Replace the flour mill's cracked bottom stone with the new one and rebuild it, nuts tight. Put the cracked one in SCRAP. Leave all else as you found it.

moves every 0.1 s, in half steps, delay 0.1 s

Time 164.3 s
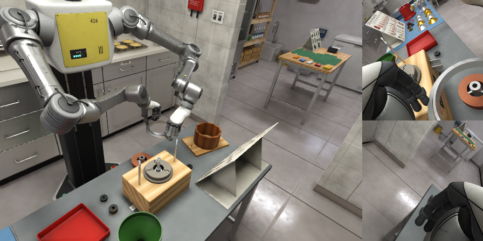C534 R474673500502600499559500581035t514525634i526576635m506576635r489543571e411607406 L504672472496600501553501585035t514475634i526424636m507424635r489457571e518603576

R539556507 L525560523
R537558504m499496498 L522562520i502502499
R535560502m499496499 L519566520
R530564499 L514568517
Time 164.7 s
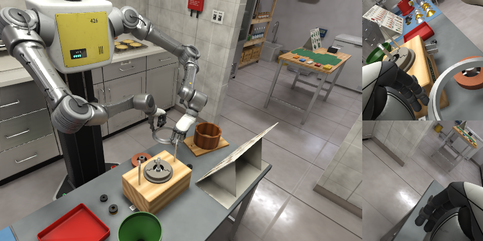C534 R482685503502600499559500581035t514525634i526576635m506576635r489543571e415613414 L511684475496600501553501585035t514475634i526424635m507424635r489457571e517606577

R526564498t500499501 L511568514
R520566495 L507570513i501502500
R516566493m499496499 L501570513
R512562492 L495566510
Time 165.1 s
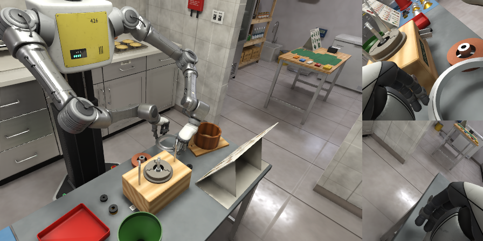C534 R486700505502600499559500580035t514526635i526576635m507577635r489543571e415619422 L515698477496600501553501585035t514475634i526424635m507424635r489457571e514612574

R509552492 L494558508
R506540489t500498500 L491546508
R505530490m499495498 L488534508
R505522490 L488528508
